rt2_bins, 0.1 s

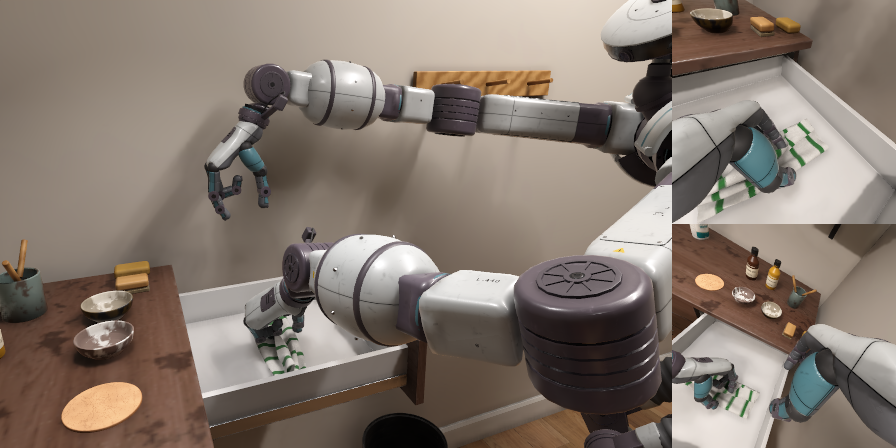R 906 282 1008, -20 -8 -98, 72 66 -20, 38, tips 21 18 153, 21 98 155, 9 54 93. L 800 326 764, 4 -59 -81, -87 -41 26, 20, tips 21 -30 153, 22 -86 155, 9 -55 93. Camera 362 1091 1275, 37 -88 -31, -92 -38 -1

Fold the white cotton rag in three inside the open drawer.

0 128 127 128 128 128 128 175 128 128 128 128 128 128 128 128 128 135 123 128 128 128 128 212 128 128 128 128 128 128 128 128 128
